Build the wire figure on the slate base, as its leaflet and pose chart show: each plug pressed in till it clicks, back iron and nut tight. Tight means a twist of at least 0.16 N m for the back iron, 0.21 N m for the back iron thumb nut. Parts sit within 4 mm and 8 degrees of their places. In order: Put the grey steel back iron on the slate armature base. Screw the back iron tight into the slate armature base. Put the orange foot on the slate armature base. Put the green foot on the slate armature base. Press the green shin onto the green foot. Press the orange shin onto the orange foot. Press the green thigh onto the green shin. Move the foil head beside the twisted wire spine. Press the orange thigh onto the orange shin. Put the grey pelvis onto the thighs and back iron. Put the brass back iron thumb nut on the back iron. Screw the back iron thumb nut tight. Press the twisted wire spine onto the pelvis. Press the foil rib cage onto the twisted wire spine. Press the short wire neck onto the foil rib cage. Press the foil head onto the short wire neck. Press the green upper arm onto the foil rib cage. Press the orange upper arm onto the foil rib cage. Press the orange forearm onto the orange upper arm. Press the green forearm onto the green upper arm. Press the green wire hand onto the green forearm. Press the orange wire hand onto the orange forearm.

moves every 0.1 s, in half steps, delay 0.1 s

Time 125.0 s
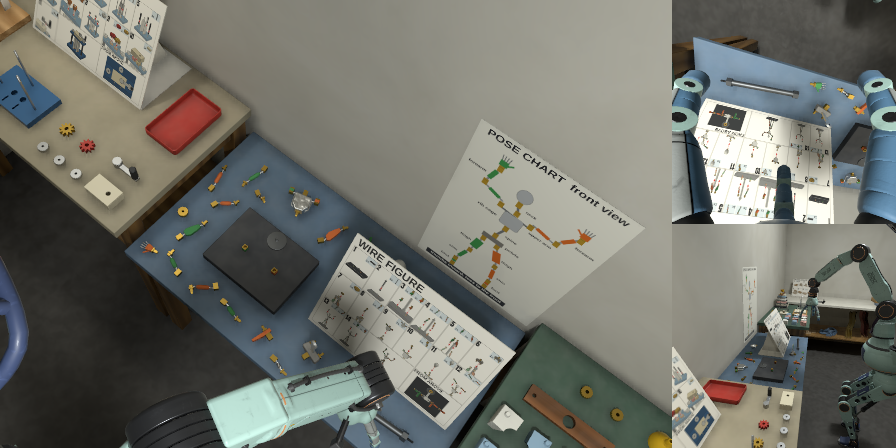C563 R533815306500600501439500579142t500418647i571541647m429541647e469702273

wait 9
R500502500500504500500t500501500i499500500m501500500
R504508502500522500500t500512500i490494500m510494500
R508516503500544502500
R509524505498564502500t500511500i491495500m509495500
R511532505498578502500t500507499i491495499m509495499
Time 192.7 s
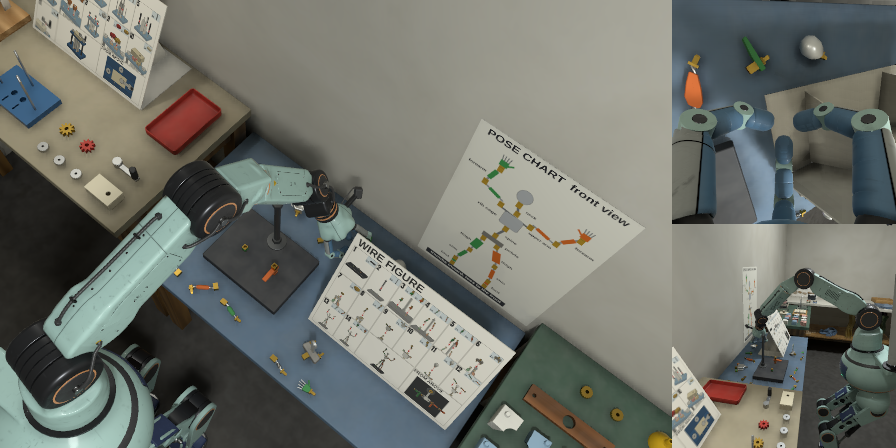C563 R540853411548587488521475405021t500481633i516509632m484509633e463739376

hold
hold
R500500502
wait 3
R498502500
Re504498504
R500502500e505494507
Re509490509
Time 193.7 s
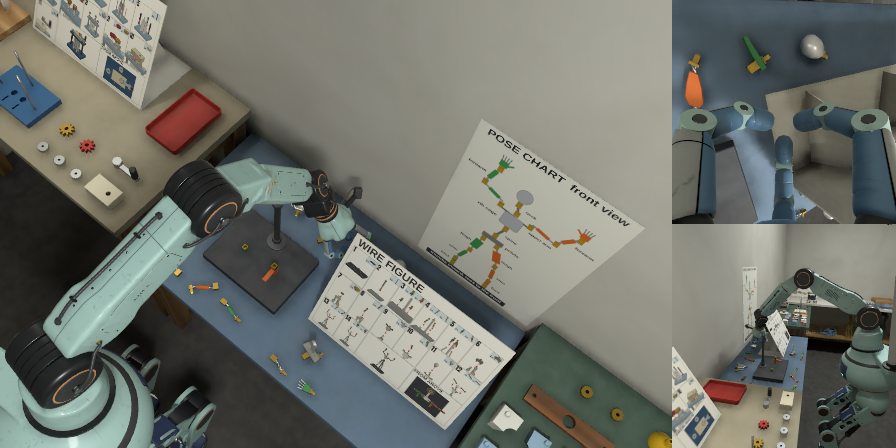C563 R540853411548587488521475405021t500481633i516509632m484509633e464738377

R500504500e511488511
Re513484512
Re513484512
R500500500e513484512
Re509486509
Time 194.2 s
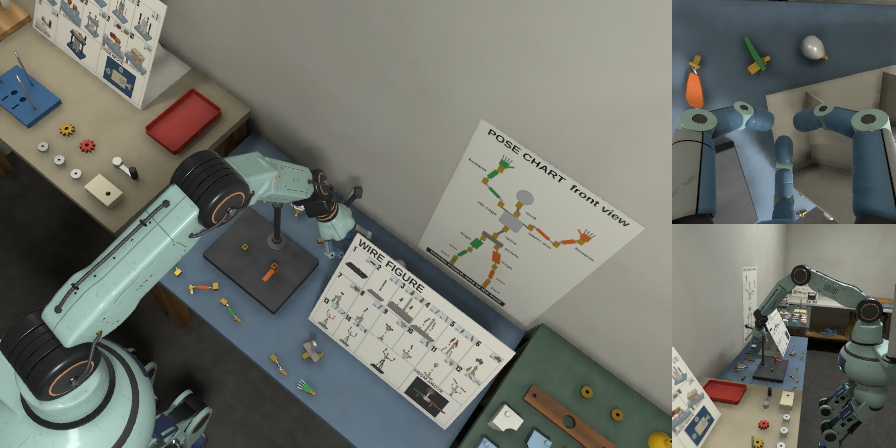C563 R540853411548587488521475405021t500481633i516509632m484509633e467734380

R500498500
Re504494502
hold
hold
hold
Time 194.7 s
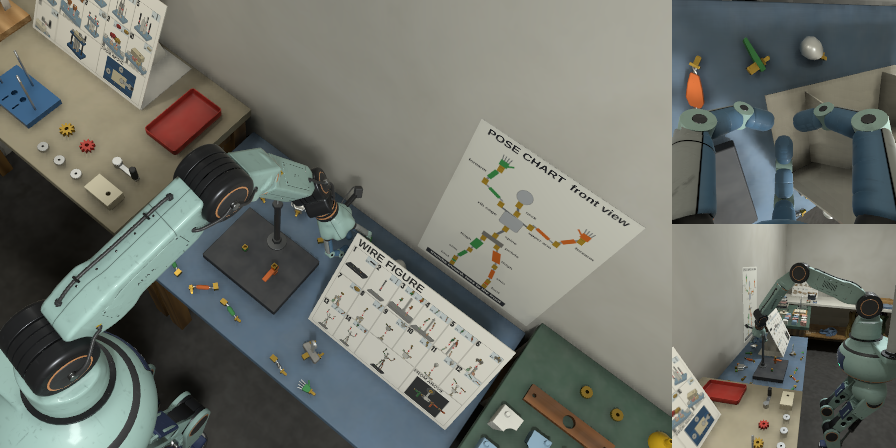C563 R540853411548587488521475405021t500481633i516509632m484509633e468733381

hold
R500498500
R505506507
R511512513
R514516518
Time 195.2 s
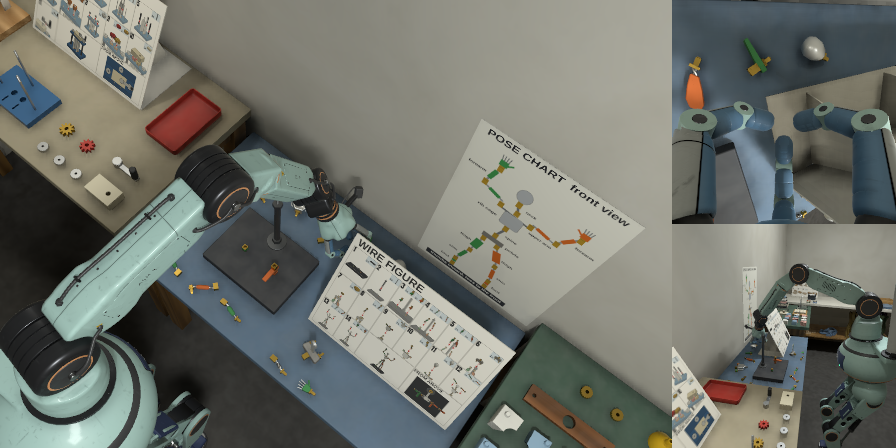C563 R541854412548587488521475405021t500481633i516509632m484509633e468734381

R516520520
R518522522
R517524524
R516522522
R514518520
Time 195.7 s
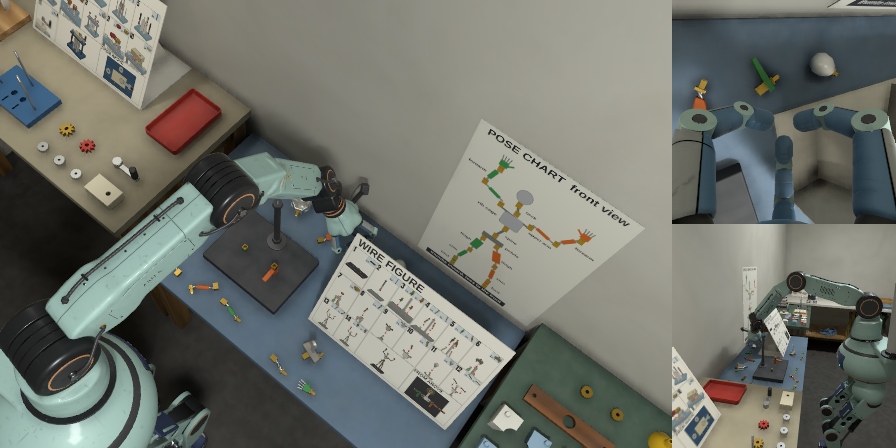C563 R546859418548587487521475405021t500481633i516509632m484509633e470743383

R512514515
R509512511
R505506507
hold
hold
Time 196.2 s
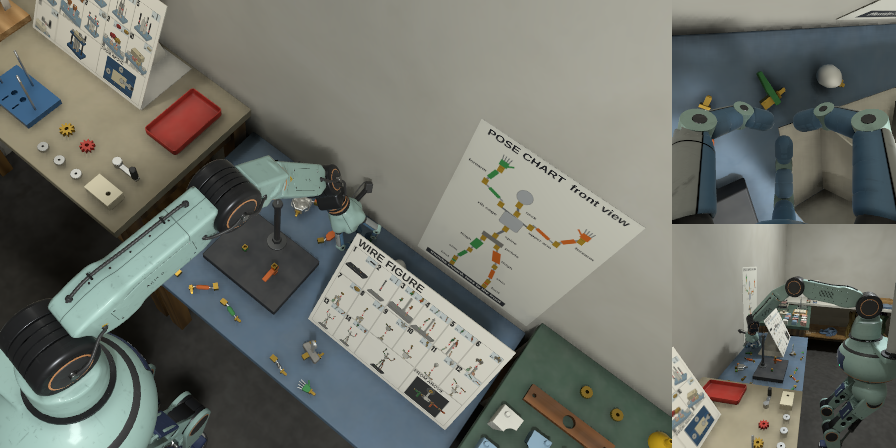C563 R548863421548587487521475405021t500481633i516509632m484509633e471750384

hold
Rt500508502i494497501m506497501
hold
Rt500506502i494496501m506497501
Rt500502502i496497502m504497502
Rt500500502
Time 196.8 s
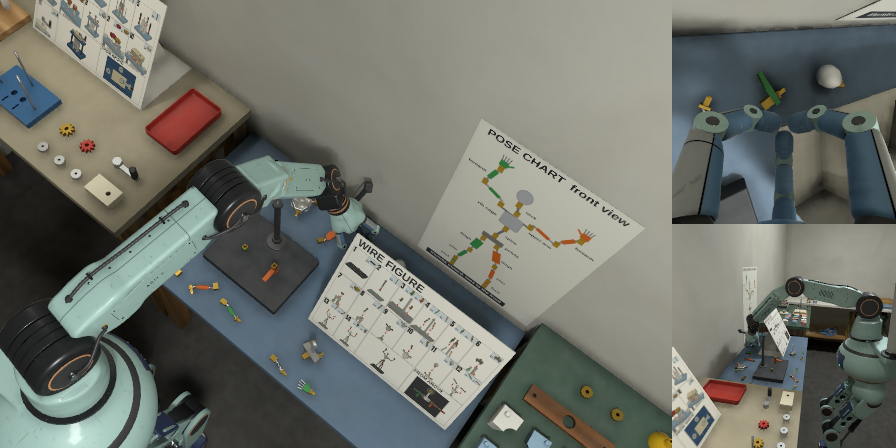C563 R548863421548587488521475405008t500488635i510506634m490506634e471750384

Ri500500503m501499503
Rt500499502i501501504m499501504
Ri502501504m498502504
Ri502501504m497502504
Ri503502504m497502504
Ri504502504m496502504
Rt500500501i504502504m496502504
R502502500t500499502i504502504m496502504
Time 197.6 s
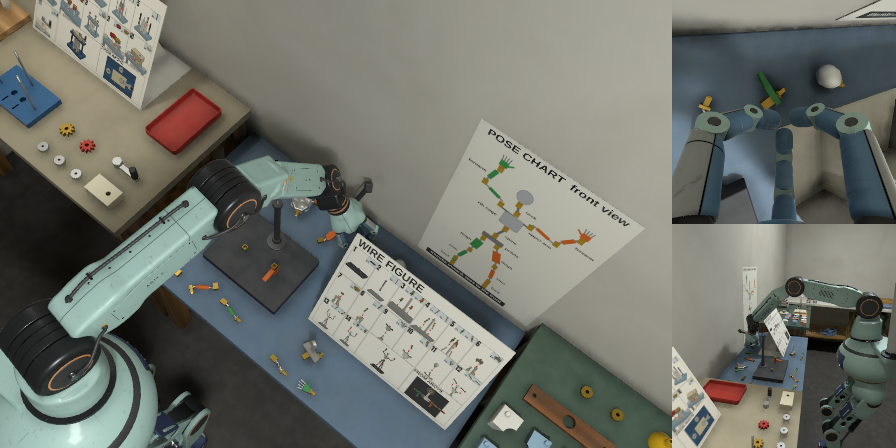C563 R548862421548587488521475405013t500487638i513508642m487508642e471750384

R504516500t500498503i504502503m496502503
R506532501t500497504
R508538503500502498500t500496504
R508540501t500495504
R508538501t500495504
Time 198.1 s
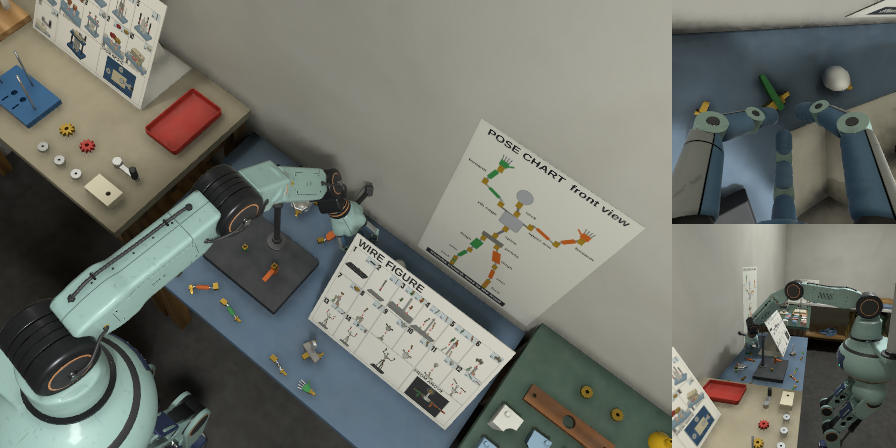C563 R549868421548587487520475405022t500484643i518510646m482510646e471756384

R508532499
R506524499t500498501
R504516500
R502510500
hold
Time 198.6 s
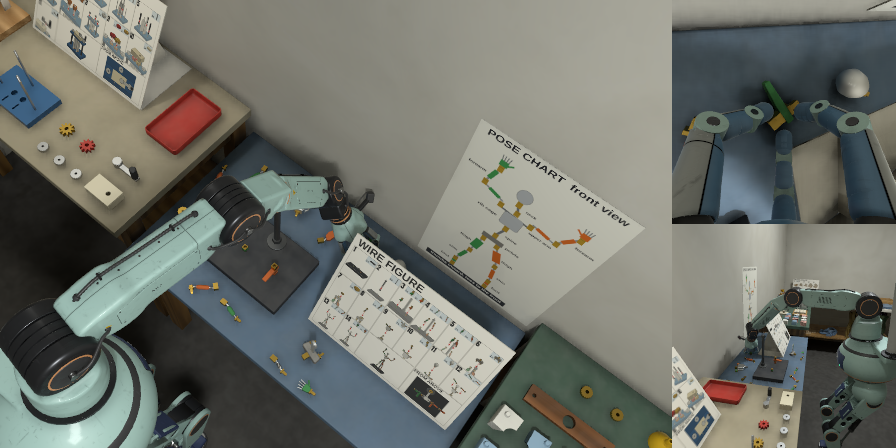C563 R551876421549586487520475405026t500479647i518510646m482510646e472765384

hold
R500500500
hold
R500502500
R498504500
hold
R500500500
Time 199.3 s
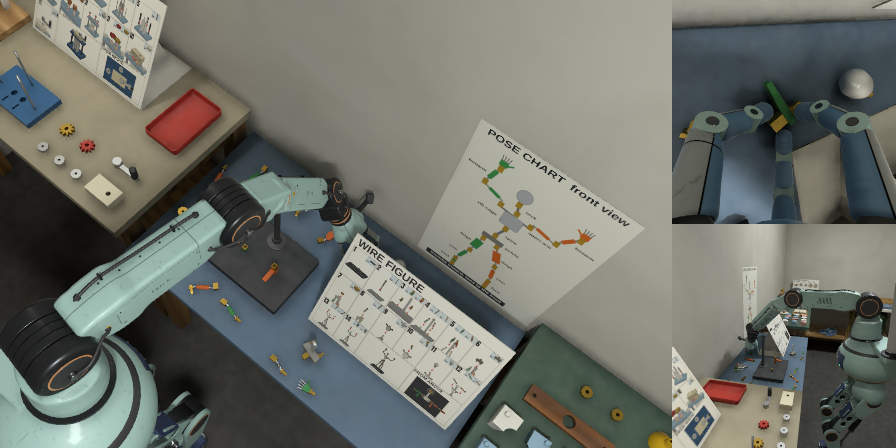C563 R551877421549586487520475405026t500479646i518510646m482510646e472765384

hold
hold
Rt500507500m506496500
hold
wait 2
Rt500502500m503499500
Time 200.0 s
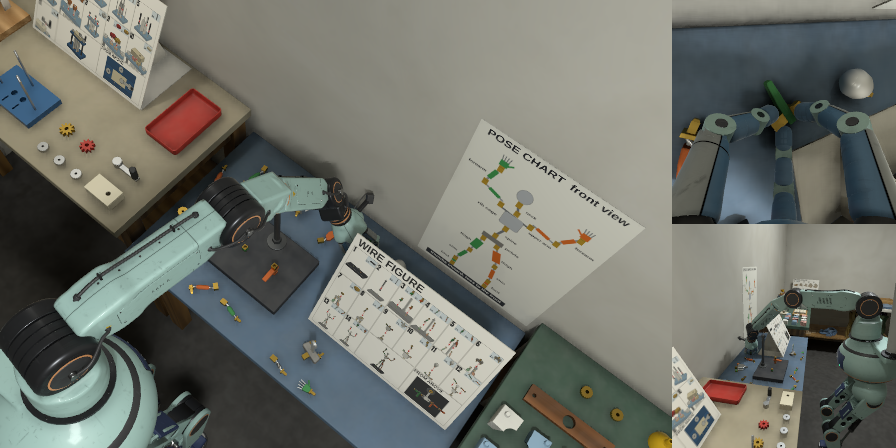C563 R551877421549586487520475405018t500485647i518510646m487508647e472765384

Rt500503500m505498500
Rt500504500m506497499
Rt500504499m506496498
Rt500504499m506495497
Rt500504498m504494496
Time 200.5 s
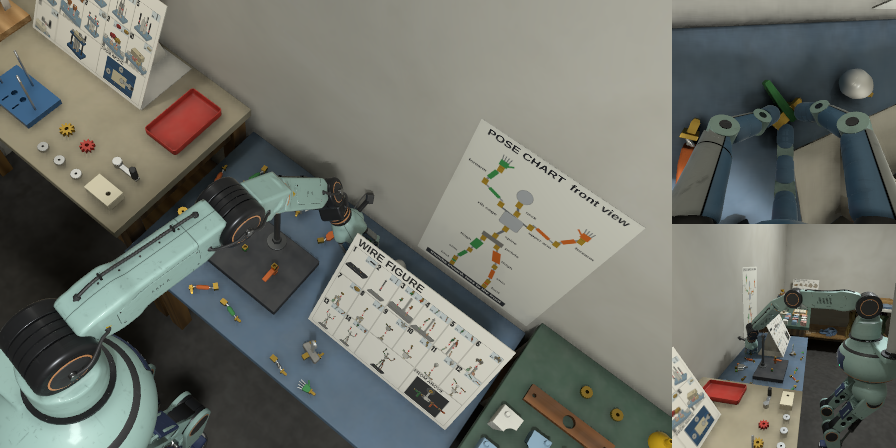C563 R551877421549586487520475405016t500487647i518510646m489508648e472765384

hold
hold
R500488500
R500476498
R500468500
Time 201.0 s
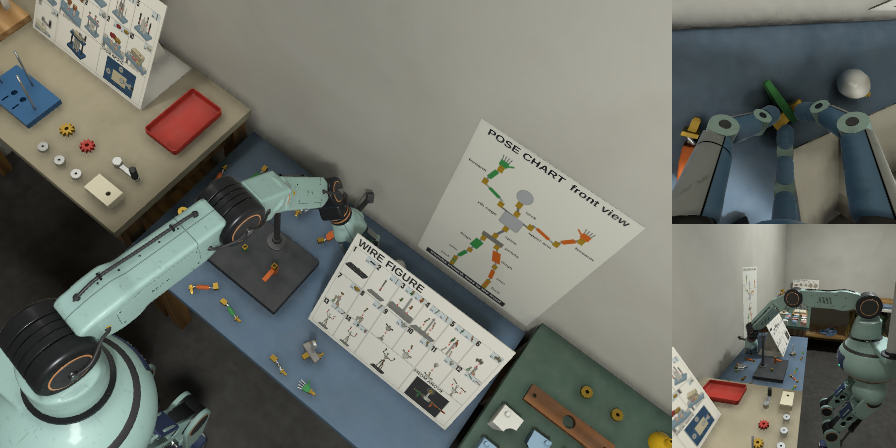C563 R551874421549586487520475405016t500487647i518510646m489508647e472763384

R498468500
R500478500
hold
hold
hold
R483482504490486503500
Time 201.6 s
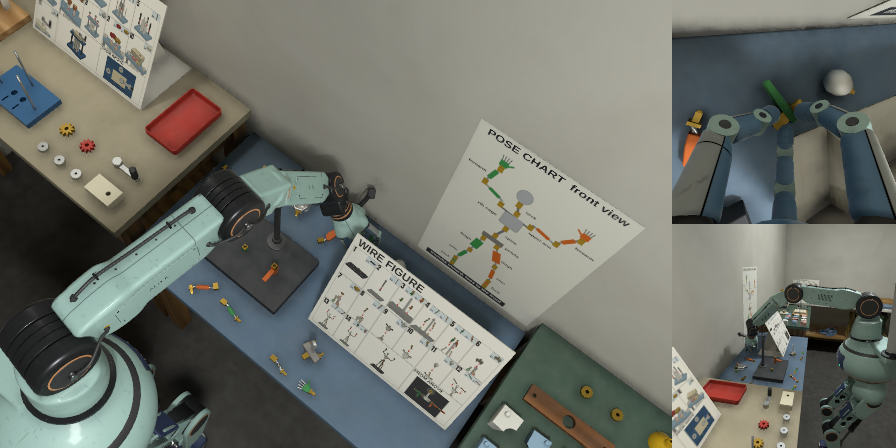C563 R551870420549586487520475405016t500487647i518510646m489508647e472759384

R467464508477472505500
R448460512465456510500
R436468513456444513500
R429468520450436512500
R429470526450430512500
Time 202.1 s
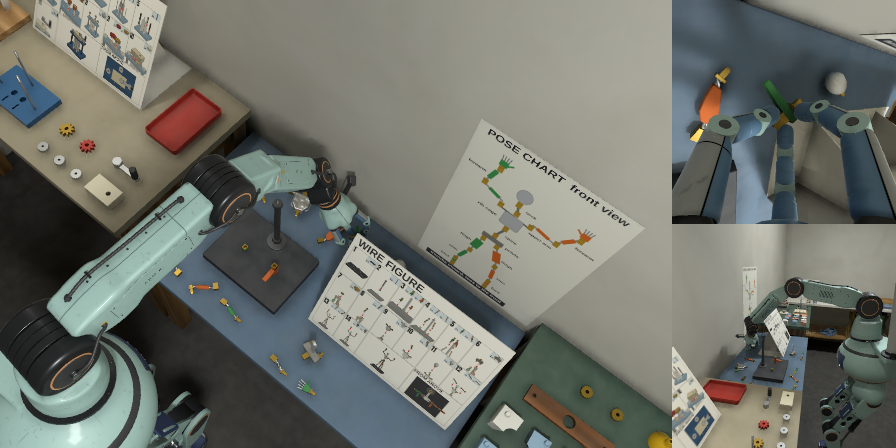C563 R541862423548586482549457424016t500487647i518510646m489508647e467750387

R429476536452426513500
R433480543456426511500
R432484549459424507500
R430488546459422507500
R427492536459424505500
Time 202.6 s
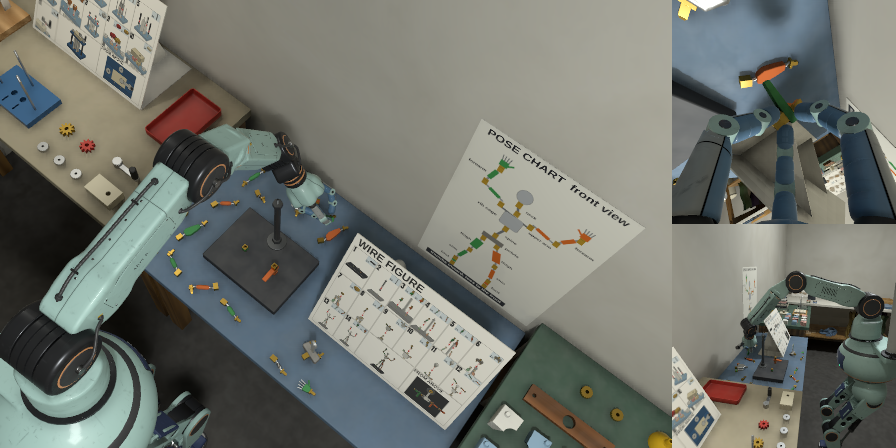C563 R522856433554582481583444496016t500487647i518510646m489508647e455742395

R425494524457424505500
R422496509453424505500
R422496499449428504500
R421498489445432502500
R424500479442438499500
